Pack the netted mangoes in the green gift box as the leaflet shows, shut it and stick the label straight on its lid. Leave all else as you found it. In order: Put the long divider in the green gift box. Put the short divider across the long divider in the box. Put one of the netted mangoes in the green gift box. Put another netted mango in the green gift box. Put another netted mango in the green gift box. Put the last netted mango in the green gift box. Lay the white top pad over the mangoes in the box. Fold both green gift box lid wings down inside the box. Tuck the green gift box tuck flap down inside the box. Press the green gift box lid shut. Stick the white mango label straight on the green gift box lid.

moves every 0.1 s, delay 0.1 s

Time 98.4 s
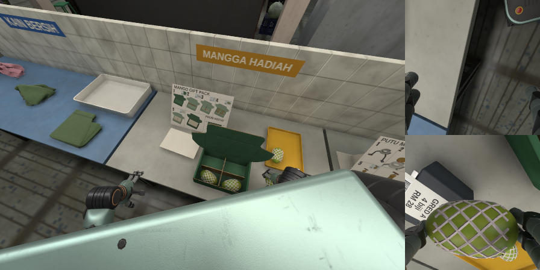C558 R587677286521596517438500578095t500440646i512552647m488553647e623590221 L422673281494596528490528404126t500575645i512426647m488426647e430620185 E488558

R457485497500479500500
R458487509500479500500
R459492523500476500500
R462499538500471500500
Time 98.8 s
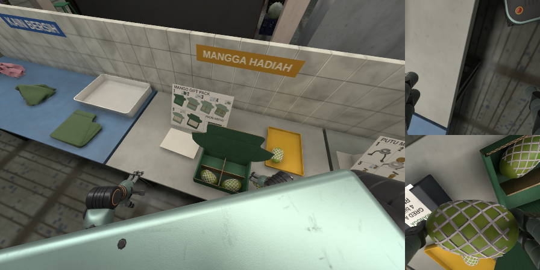C558 R570672288515596523417500555096t500440646i512552647m488553647e594606204 L422673281494596529490528404126t500575645i512426647m488426647e430620186 E488558

R465506548500467500500
R470511550500467500500
R472514544500468500500
R473515533501470500500
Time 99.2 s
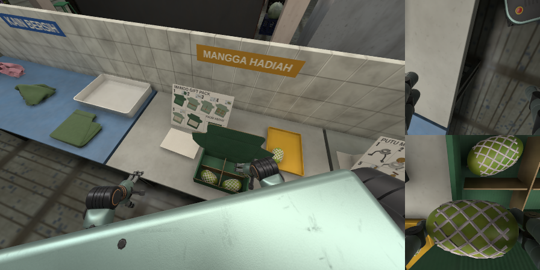C558 R556676308504596527401500512096t500440646i512552647m488553647e577622216 L422673281494596528490528404126t500575645i512426647m488426647e430620185 E488558

R478511519501478500500
R490504507501490500500
hold
R501499498
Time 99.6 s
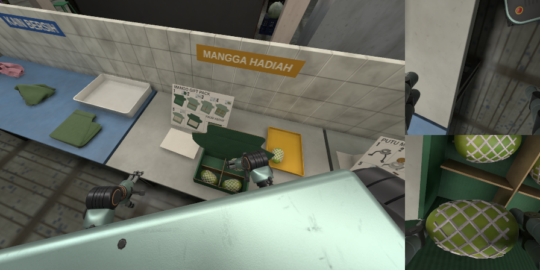C558 R551679313498596528400500492096t500440646i512552647m488553647e571625220 L422674281494596528490528404126t500575645i512426647m488426647e430620185 E488558

hold
R503508505
R505522515499499501500
R506535517
